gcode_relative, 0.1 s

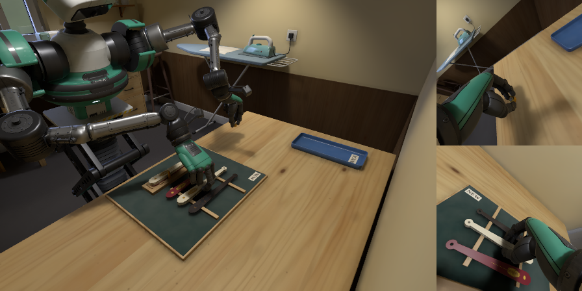R 589 5 35, 0 0 -100, 100 -4 0, 16, tips 15 31 125, 24 62 126, 7 64 126, -10 40 63, -21 39 57. L 491 305 87, 0 2 -100, 14 -99 -2, 11, tips 15 -33 124, 24 -59 125, 6 -59 125, -10 -41 61, -21 -40 56. Base. Camera 981 -398 508, -54 66 -52, 78 63 -1

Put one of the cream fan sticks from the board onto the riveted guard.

T1 G91 G1 X-0.5 Y0.1 Z6.9 A0.0 B0.0 C0.0 S1.6
T1 M100 (ring) 0.2 0.8 -1.3
T1 M100 (little) -0.4 0.1 -1.3
T2 G91 G1 X0.0 Y0.0 Z0.0 A0.0 B0.0 C0.0 S0.0
